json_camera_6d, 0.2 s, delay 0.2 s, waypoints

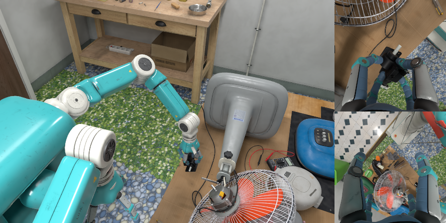R -135 220 632, 0 75 66, 38 -61 69, 126, tips 0 -73 123, 72 0 123, 0 72 123, -72 0 123. L 105 216 1250, 8 79 60, -49 56 -67, 33, tips 0 25 122, 29 0 122, 0 -22 123, -32 0 122. Camera 1776, 0 -74 -67
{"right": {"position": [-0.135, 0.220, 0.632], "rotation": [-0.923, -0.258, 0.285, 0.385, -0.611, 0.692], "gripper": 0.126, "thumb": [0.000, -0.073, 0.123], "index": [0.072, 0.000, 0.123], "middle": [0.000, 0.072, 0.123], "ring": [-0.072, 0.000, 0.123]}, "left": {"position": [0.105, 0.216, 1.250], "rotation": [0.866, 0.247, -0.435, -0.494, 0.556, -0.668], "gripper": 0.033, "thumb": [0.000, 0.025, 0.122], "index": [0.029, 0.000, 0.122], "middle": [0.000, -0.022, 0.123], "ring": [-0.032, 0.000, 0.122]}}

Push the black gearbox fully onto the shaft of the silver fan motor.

{"right": {"position": [-0.136, 0.220, 0.632], "rotation": [-0.923, -0.258, 0.285, 0.384, -0.613, 0.690], "gripper": 0.126, "thumb": [0.000, -0.073, 0.123], "index": [0.072, 0.000, 0.123], "middle": [0.000, 0.072, 0.123], "ring": [-0.072, 0.000, 0.123]}, "left": {"position": [0.110, 0.193, 1.161], "rotation": [0.835, -0.004, -0.550, -0.462, 0.539, -0.705], "gripper": 0.018, "thumb": [0.000, -0.008, 0.099], "index": [-0.014, 0.000, 0.091], "middle": [0.000, 0.022, 0.085], "ring": [0.014, 0.000, 0.091]}}
